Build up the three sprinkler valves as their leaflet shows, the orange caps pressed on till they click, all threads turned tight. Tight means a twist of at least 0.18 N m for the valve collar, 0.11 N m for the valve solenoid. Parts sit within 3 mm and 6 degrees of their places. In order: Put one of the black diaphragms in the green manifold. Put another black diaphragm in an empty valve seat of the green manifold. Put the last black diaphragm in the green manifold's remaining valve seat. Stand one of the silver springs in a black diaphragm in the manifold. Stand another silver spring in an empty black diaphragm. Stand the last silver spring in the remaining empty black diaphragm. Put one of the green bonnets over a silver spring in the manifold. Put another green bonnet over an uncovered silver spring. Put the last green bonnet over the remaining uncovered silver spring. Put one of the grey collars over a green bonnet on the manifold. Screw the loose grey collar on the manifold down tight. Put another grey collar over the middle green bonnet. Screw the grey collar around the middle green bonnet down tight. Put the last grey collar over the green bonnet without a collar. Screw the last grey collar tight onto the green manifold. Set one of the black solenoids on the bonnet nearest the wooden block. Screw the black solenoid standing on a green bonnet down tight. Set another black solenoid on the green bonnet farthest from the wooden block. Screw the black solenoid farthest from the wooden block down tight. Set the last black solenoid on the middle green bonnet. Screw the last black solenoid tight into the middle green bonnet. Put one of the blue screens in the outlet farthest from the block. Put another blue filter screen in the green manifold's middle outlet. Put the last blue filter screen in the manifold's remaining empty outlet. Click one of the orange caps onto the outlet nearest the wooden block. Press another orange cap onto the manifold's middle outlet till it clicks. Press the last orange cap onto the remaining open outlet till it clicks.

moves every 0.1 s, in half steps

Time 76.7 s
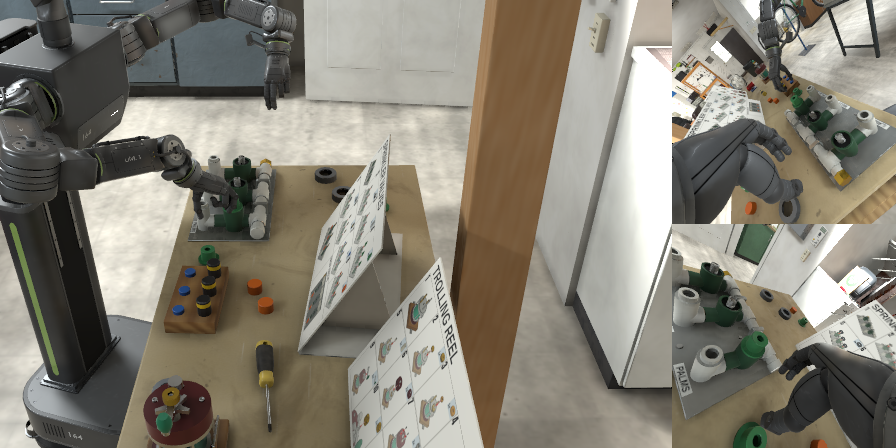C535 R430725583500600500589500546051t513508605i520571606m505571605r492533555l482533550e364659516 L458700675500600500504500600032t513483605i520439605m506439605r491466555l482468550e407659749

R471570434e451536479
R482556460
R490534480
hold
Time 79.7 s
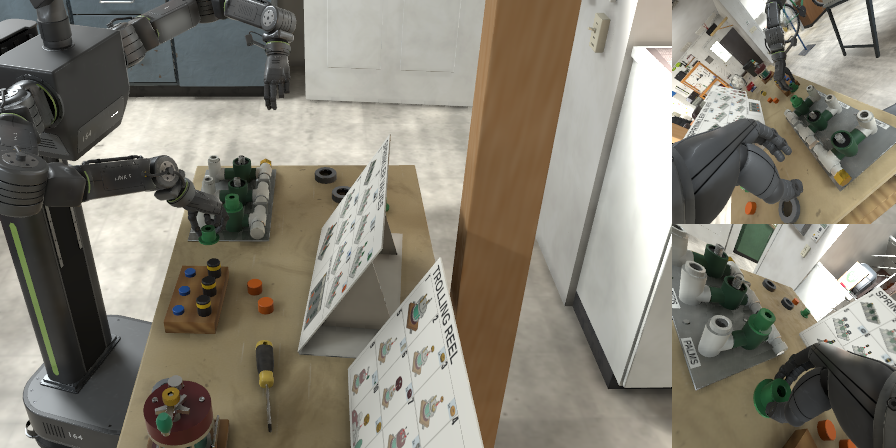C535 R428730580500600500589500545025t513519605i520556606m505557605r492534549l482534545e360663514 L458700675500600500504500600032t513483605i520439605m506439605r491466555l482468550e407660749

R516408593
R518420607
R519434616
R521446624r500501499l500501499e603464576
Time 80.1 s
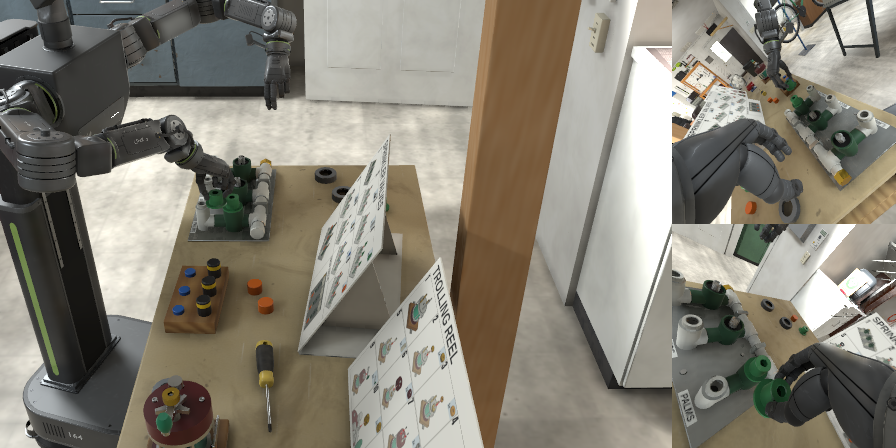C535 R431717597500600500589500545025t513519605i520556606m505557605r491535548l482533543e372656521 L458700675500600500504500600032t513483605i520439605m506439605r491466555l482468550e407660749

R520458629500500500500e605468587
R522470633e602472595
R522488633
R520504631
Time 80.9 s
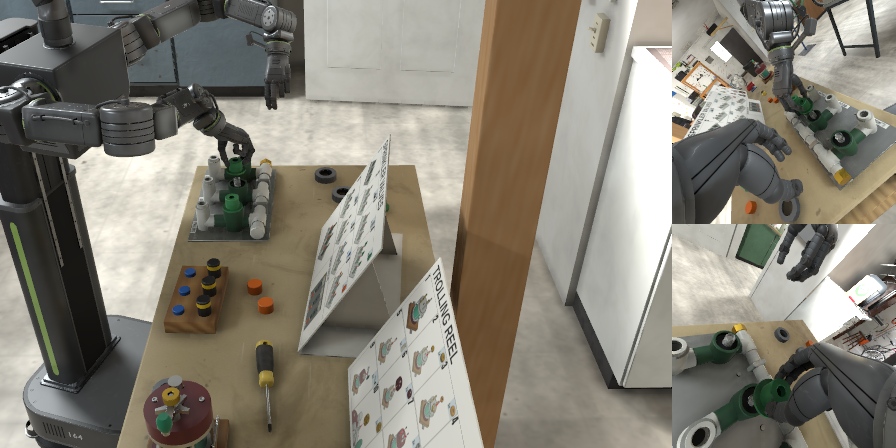C535 R438720634499600499589501545025t513519605i520556606m505557605r491535547l482534543e400656550 L458700676500600500504500600032t513483605i520439605m506439605r491466555l482468550e407659749

R499532514
hold
hold
hold
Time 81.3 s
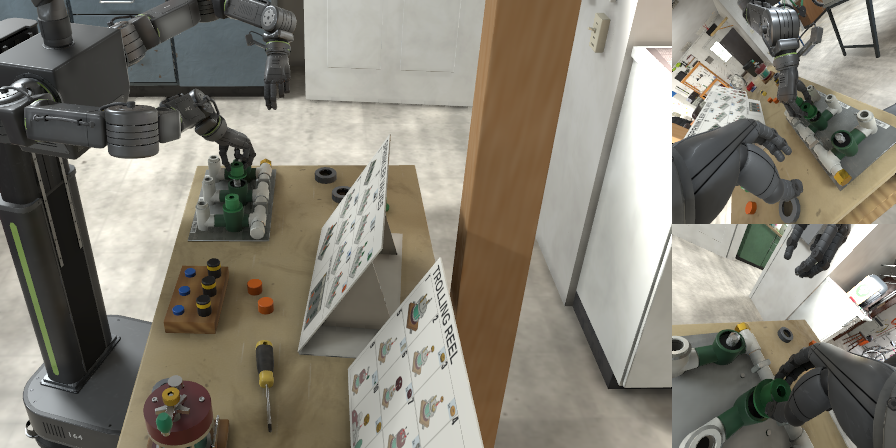C535 R438723635500600500589500545025t513519605i520556606m505557605r491535547l482534543e402658552 L458700675500600500504500600032t513483605i520439605m506439605r491466555l482468550e407659749

R498500499
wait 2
R497500498
R496504495
R496508495
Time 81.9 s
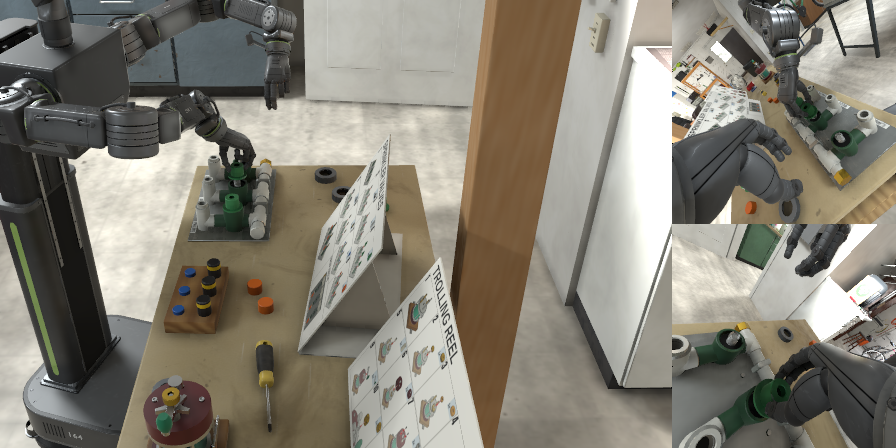C535 R438724634500600500589500545025t513519605i520556606m505557605r491535547l482534543e402658552 L458700675500600500504500600032t513483605i520439605m506439605r491466555l482468550e407659749

R497510498
R497512498
R497514500
R496514499
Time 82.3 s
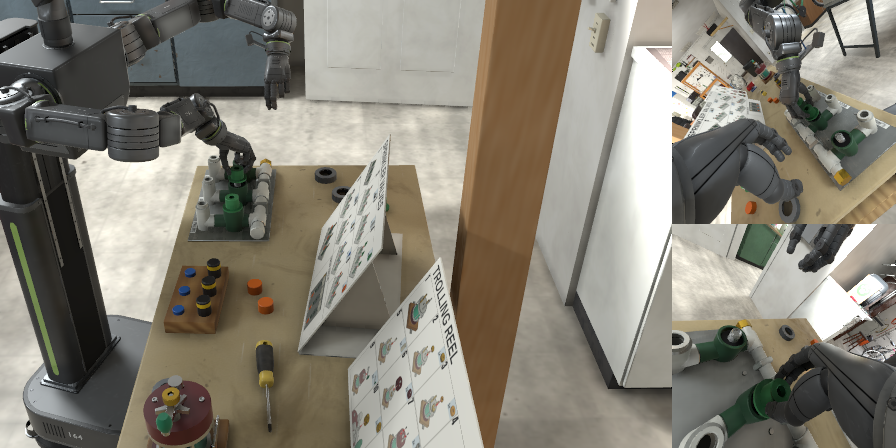C535 R438726634500600500589500545025t513519605i520556606m505557605r491535547l482534543e402660552 L458700675500600500504500600032t513483605i520439605m506439605r491466555l482468550e407659749

R496514499
R497514498
R498514499
R498514499
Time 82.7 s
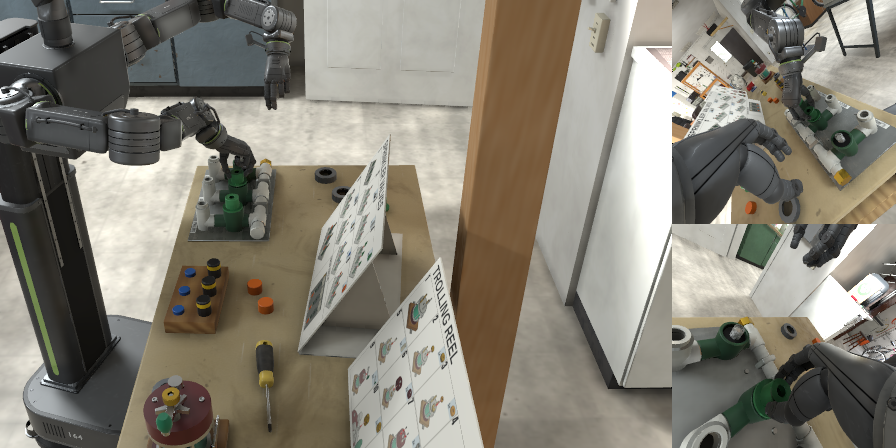C535 R438728634500600500589500545025t513519605i520556606m505557605r491535547l482534543e402662552 L458700675500600500504500600032t513483605i520439605m506439605r491466555l482468550e407659749

R498512499
hold
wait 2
Rr500501499l500501500
R497502498500498500500t501508499i499496499m500497499
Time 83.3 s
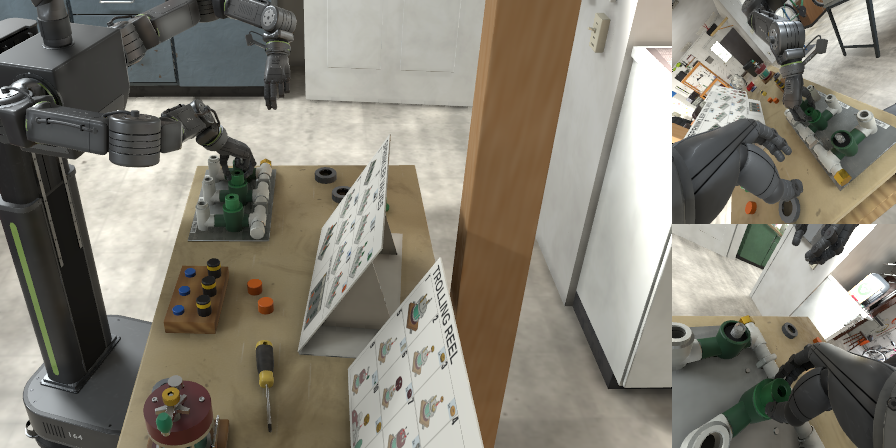C535 R438729634500600500589500545025t513519605i520556606m505557605r492536547l482535543e402663552 L458700675500600500504500600032t513483605i520439605m506439605r491466555l482468550e407659749

R497500498500496500500t500499500i500501500m500500501r500499500l500499500
Rm500501500r500499501l500499500
Rt500498500i500502500m500502500
R498496499t500498500i500502500
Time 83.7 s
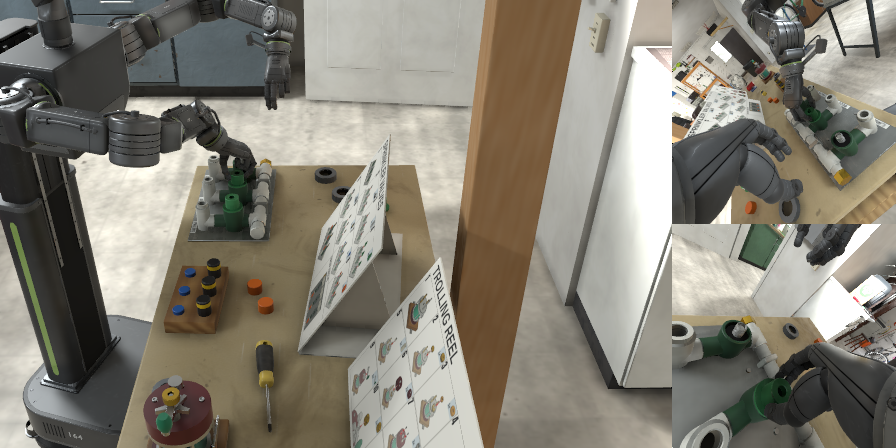C535 R438729634500600500588500547029t513517605i520558606m505559605r492535548l481534543e402663552 L458700675500600500504500600032t513483605i520439605m506439605r491466555l482468550e407659749

R498492499t500497500i500503500m500503500
R498480499500502500500t500492500i500510500m500508500r500500502l501499503
R498468496500508500500t500492500i500512500m500511500r500499503
R500446483500516500500l501499505
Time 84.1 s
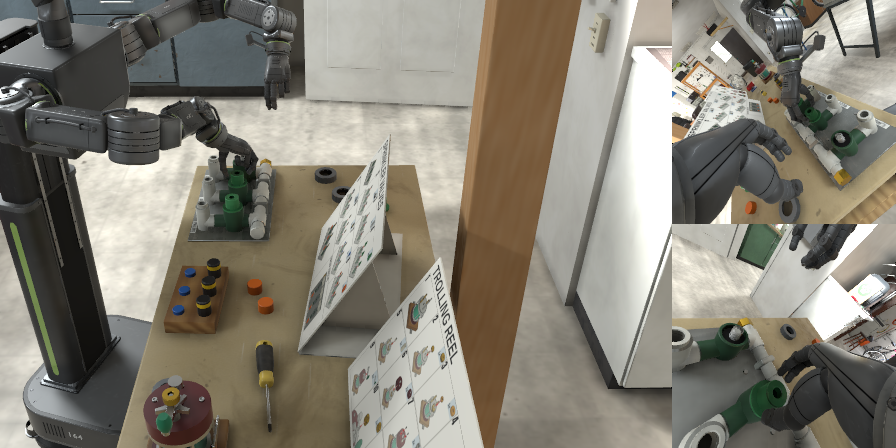C535 R438726634500600500589500545046t513509605i520569606m506568605r492534550l482533545e402661552 L458700675500600500504500600032t513483605i520439605m506439605r491466555l482468550e407659749

R506430465500524500500r500499505e484452481
R515434432500532500500
R523448401500536500500l500500501
R527468379500538500500r500500502l500500502
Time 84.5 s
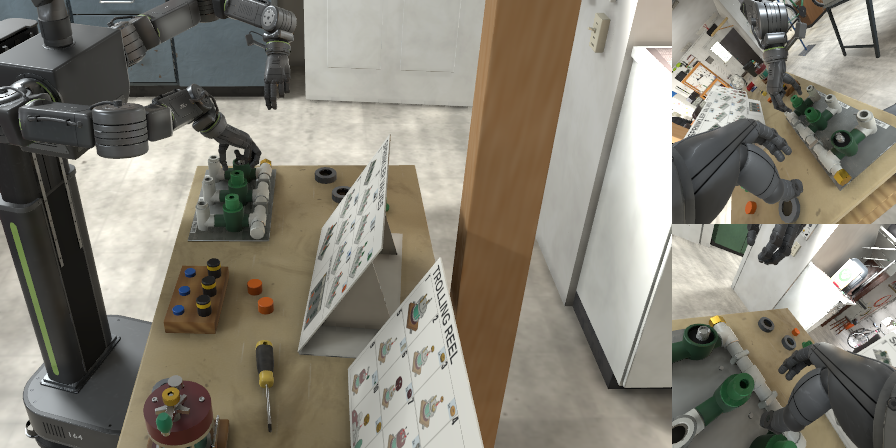C535 R441717623500600500596500529051t513508605i520571606m506571605r492534554l482533548e398655547 L458700676500600500504500600032t513483605i520439605m506439605r491466555l482468550e407659749

R530480368500538500500e448488429
R532490365498538499500e448496435
R533494363498538499500e448496439
R533500363498540499500e447502441
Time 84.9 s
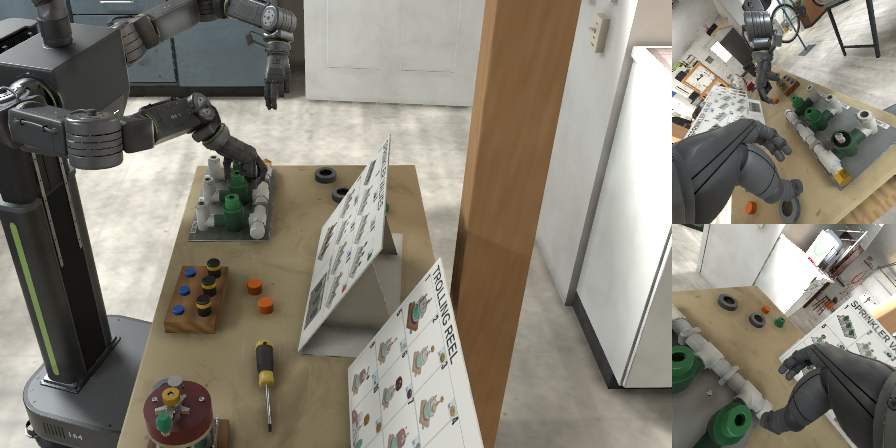C535 R446715602500600500600500508051t513507605i520571606m506571605r492534555l482533550e389654535 L458700675500600500504500600032t513483605i520439605m506439605r491466555l482468550e407659749

R532504362500540500500e449508448
R531510364500540500500e455510457
R531518364499538502500
R529526372497538500500
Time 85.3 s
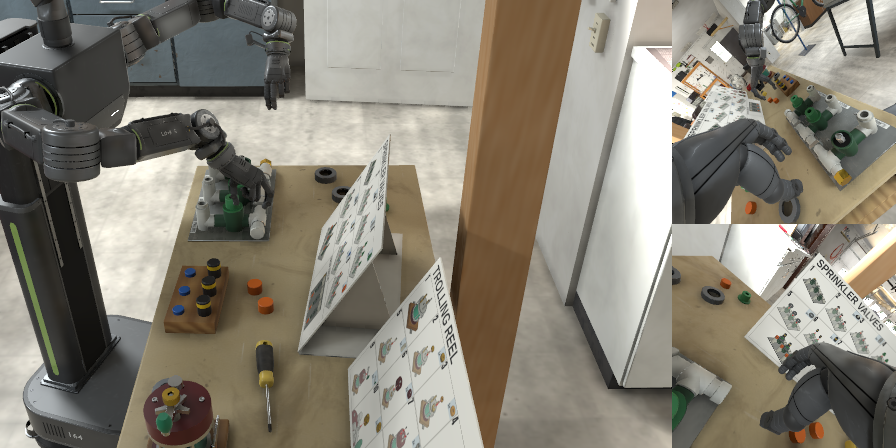C535 R452717580500600501599500487051t513507605i520571606m506571605r492534555l482533550e381655527 L458700675500600500504500600032t513483605i520439605m506439605r491466555l482468550e407659749

R528534384498534499500
R519536413498528499500
R511534444498520499500
R503524472
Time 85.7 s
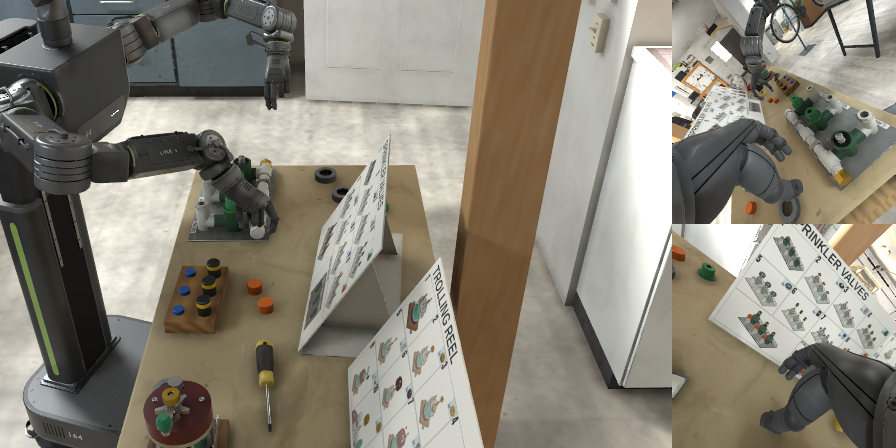C535 R455723567500600500596500472051t513507605i520571606m506571605r492534555l482533550e378659524 L458700675500600500504500600032t513483605i520439605m506439605r491466555l482468550e407659749

hold
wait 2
R498500499
hold
B500500501
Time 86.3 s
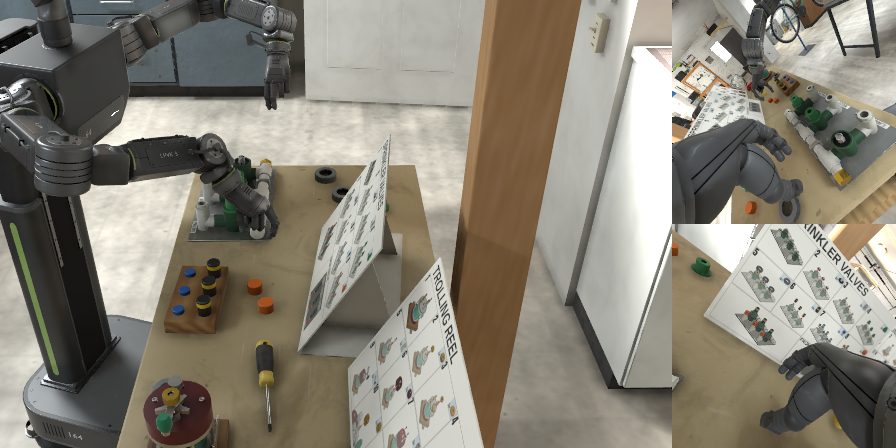C535 R456724566500600500596500471051t513507605i520571606m506571605r492534555l482533550e378660524 L458700675500600500504500600032t513483605i520439605m506439605r491466555l482468550e407659749

B500500507
B500500518
B500500531
B500500543
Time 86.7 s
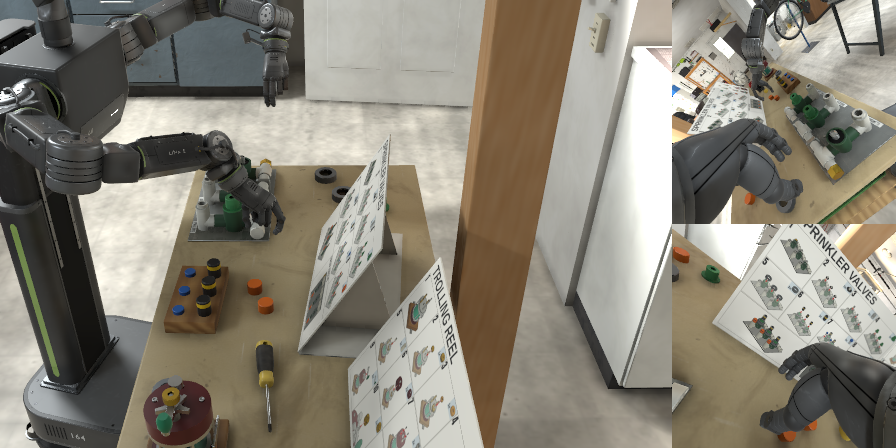C535 R459724572500600500597500476051t513507605i520571606m506571605r492534555l482533550e384660526 L456700681500600500499500600032t513483605i520439605m506439605r491466555l482468550e402659753

B500501554
B500501563
B500500570
B499500574
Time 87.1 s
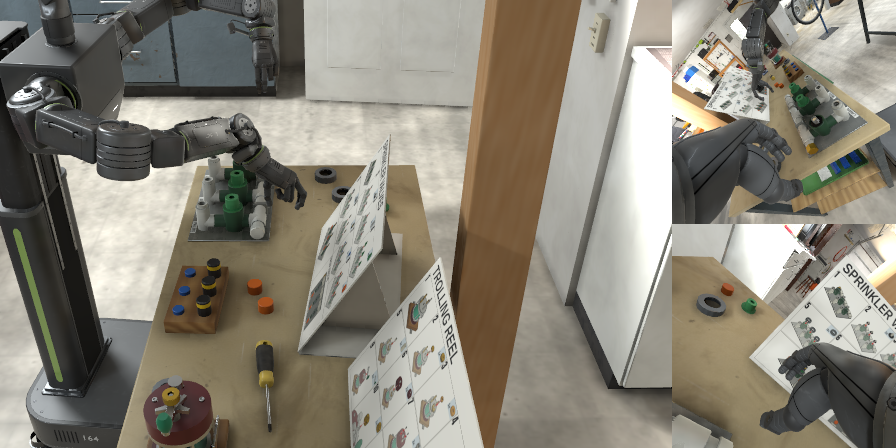C535 R470724597500600500600500494051t513507605i520571606m506571605r492534555l482533550e404660538 L447700704500600500481500598032t513483605i520439605m506439605r491466555l482468550e380659764

B499501576
B500501576
B500500573
B500500568
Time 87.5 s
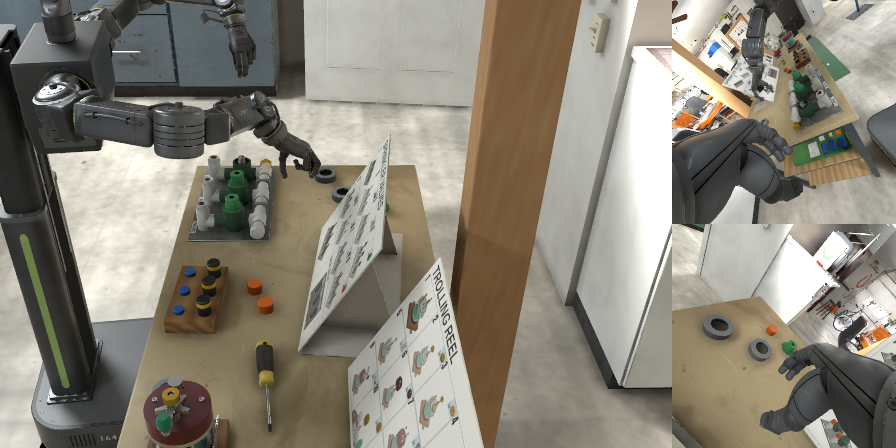C535 R476724630500600500599500516051t513507605i520571606m506571605r492534555l482533550e425660557 L429700729501600500459500591032t513483605i520439605m506439605r491466555l482468550e351659772

B500500561
B500500552
B500500541
B500501528
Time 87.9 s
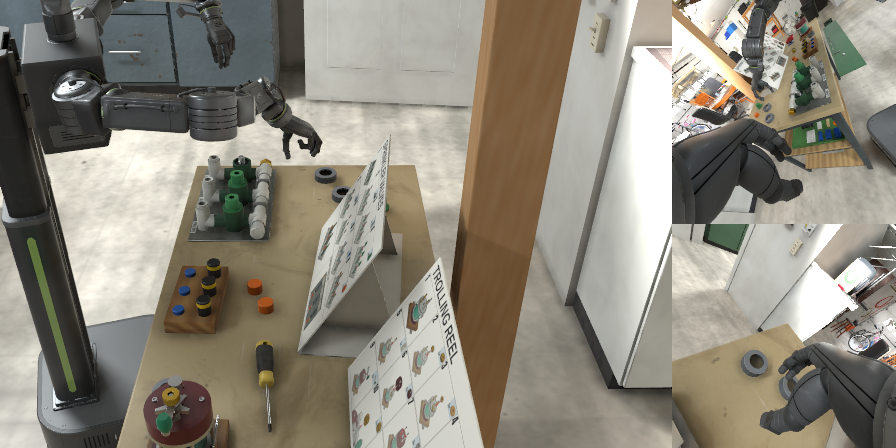C535 R476724653500600500595500532051t513507605i520571606m506571605r492534555l482533550e437660573 L414700743501600500445500584032t513483605i520439605m506439605r491466555l482468550e330659773

B500501515
hold
hold
hold
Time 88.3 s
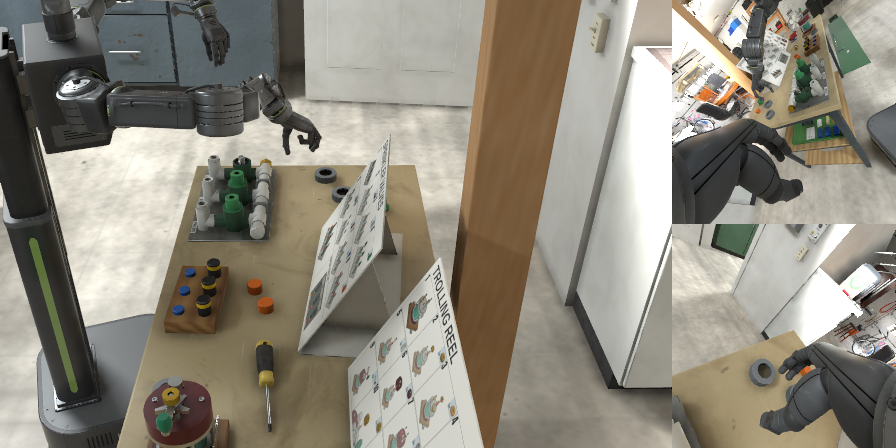C535 R475724657500600500594500534051t513507605i520571606m506571605r492534555l482533550e439660576 L411700746500600500443500582032t513483605i520439605m506439605r491466555l482468550e327659774

hold
hold
hold
R509500492500502500500
R525500483500506500500
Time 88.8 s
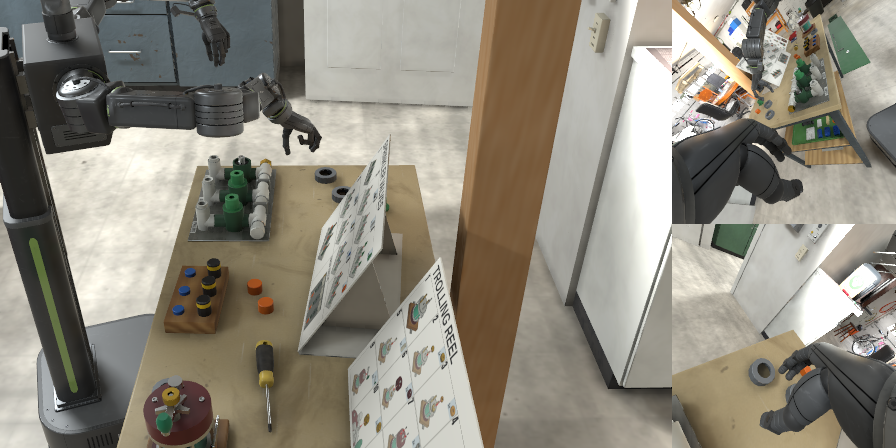C535 R476724657500600500594500534051t513507605i520571606m506571605r492534555l482533550e439660576 L412700745500600500443500582032t513483605i520439605m506439605r491466555l482468550e327659774

R552502466500512500500
R578502451500518500500
R601506440500522500500
R614508432501526498500e500508500
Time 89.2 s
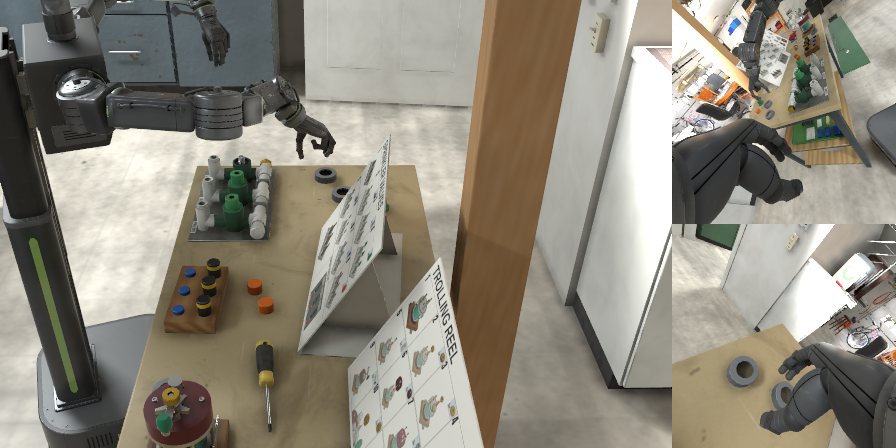C535 R486724650500600500596500526051t513507605i520571606m506571605r492534555l482533550e439661575 L412700745500600500443500582032t513483605i520439605m506439605r491466555l482468550e327659774

R619512429501526498500
R622514425501528498500
R622518425500528497500
R620522427500528497500
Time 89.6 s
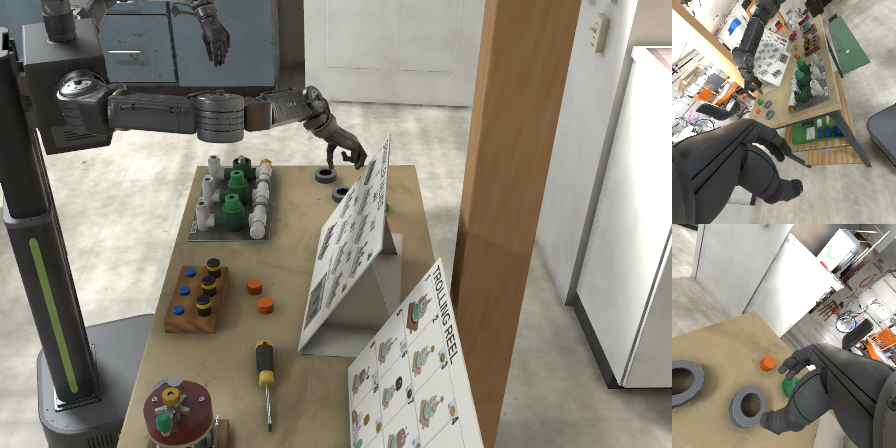C535 R506727639499600500599501512051t513507605i520571606m506571605r492534555l482533550e439663577 L412700745500600500443500582032t513483605i520439605m506439605r491466555l482468550e327659774

R612532431500526497500
R601540437500524497500
R573542454500520497500
R544538470500514497500
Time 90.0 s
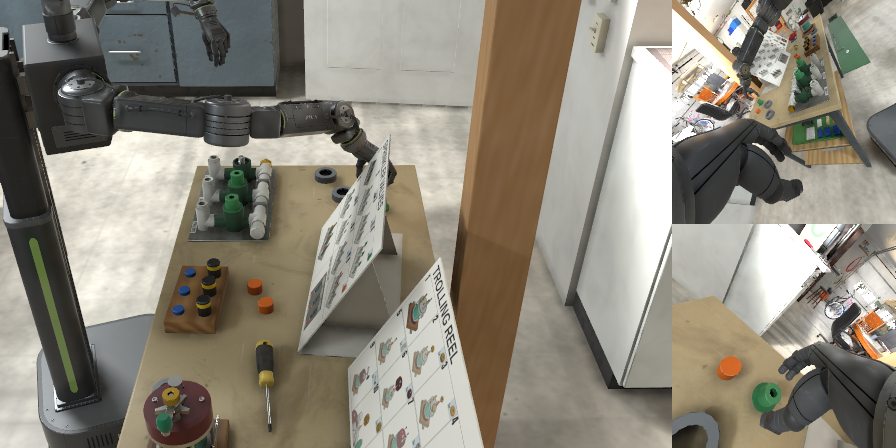C535 R523732630499600500600501499051t513507605i520571606m506571605r492534555l482533550e441669584 L412700745500600500443500582032t513483605i520439605m506439605r491466555l482468550e327659774

R521526485
R508514493
hold
hold
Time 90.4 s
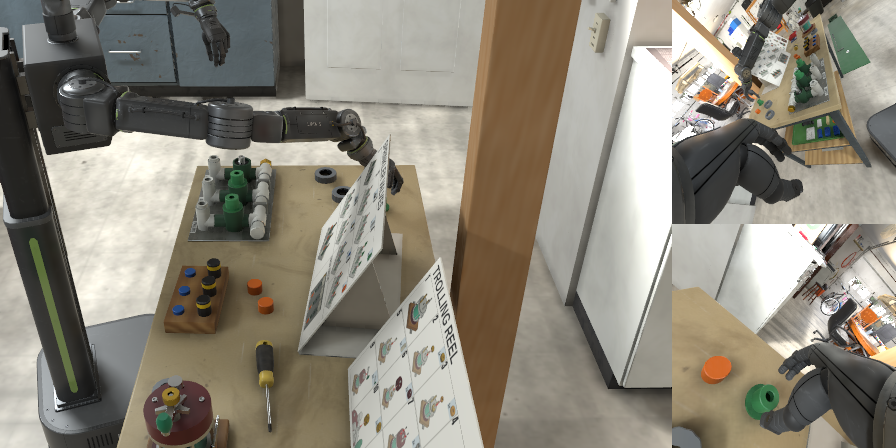C535 R526736628500600500600500495051t513507605i520571606m506571605r492534555l482533550e442672587 L412700745500600500443500582032t513483605i520439605m506439605r491466555l482468550e327659774

hold
R497498498500502500500
R497498498
R498502496t500504500i500496500m500495500e501500508
R498510496e503502512
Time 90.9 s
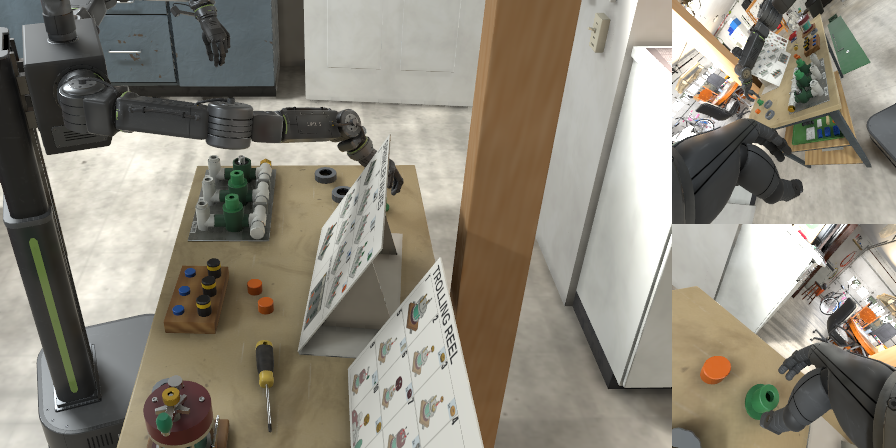C535 R526736628500600500600500495049t513508605i520570606m506570605r492534555l482533550e442672587 L412700745500600500443500582032t513483605i520439605m506439605r491466555l482468550e327659774

R498518496t499504500i500496500m500495500
R498524496t499504500i500495500m500495500
R498528499t500504500i500494500m500495500
R498530499t500504500i500494500m500495500
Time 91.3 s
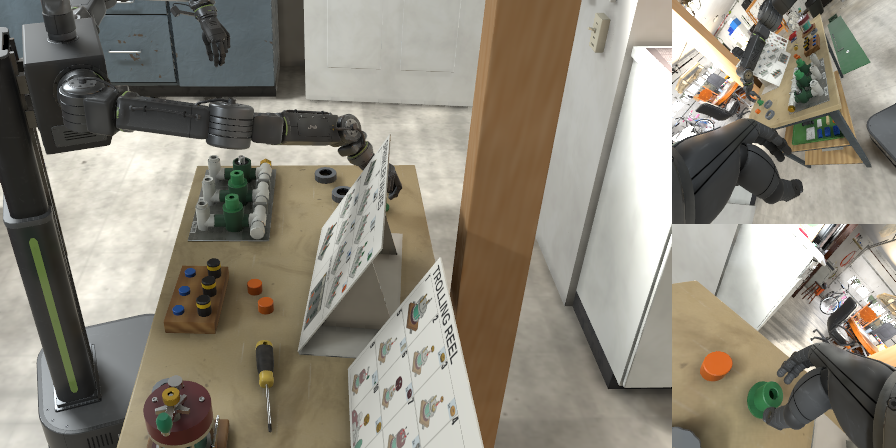C535 R526740628500600500600500494037t512513605i520564606m505563605r492534555l482533550e442673588 L412700745500600500443500582032t513483605i520439605m506439605r491466555l482468550e327659774

R497526498t500504500i500493500m500495500
R497516498t500505500i500493500m500495500
Rt500505500i500493500m500495500
Rt500502500i500498500m500495500
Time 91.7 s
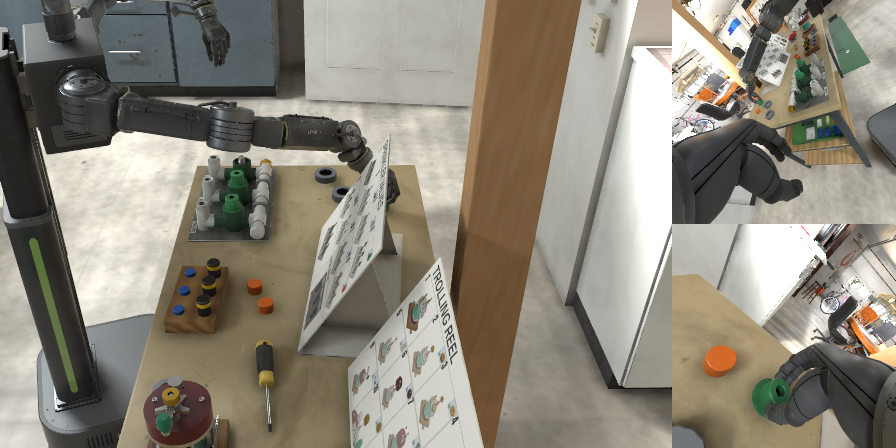C535 R526743628500600500600500494027t512517605i520557606m505557605r492534555l482533550e442675589 L412700745500600500443500582032t513483605i520439605m506439605r491466555l482468550e327659774

Rt500504499i499496499m500499499
Rt501510498i499494498m500497499r500500499l500500499
Rt501516497i499492498m500495498r500500497l501500498
Ri499492498
Rt502515497i499492498m499495498l501500498
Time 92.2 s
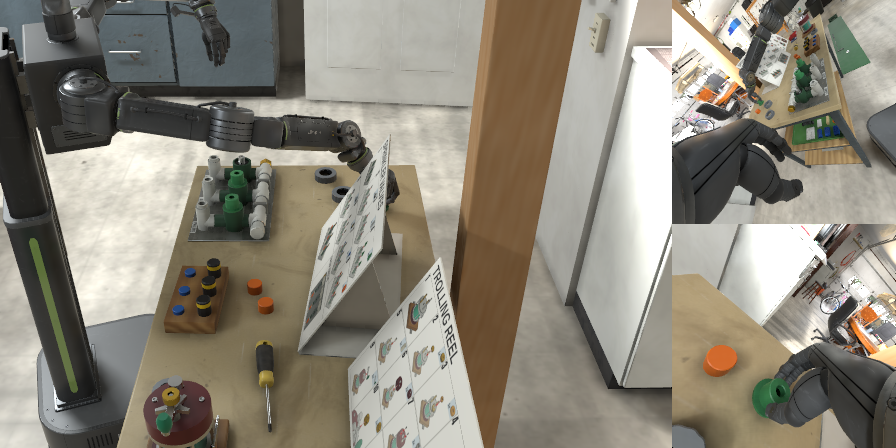C535 R526743628500600500600500494025t512518605i520556606m506556605r492534553l483533548e442675589 L412700745500600500443500582032t513483605i520439605m506439605r491466555l482468550e327659774

Ri499491498m499494498r500500498l500500498
Rt502512497i499492498m500495498r500500498
Rr500500498l500500498
R498498499500498500500m500496499r500500498
R498486499500496500500r500500498l500501498
R493472500500490500500
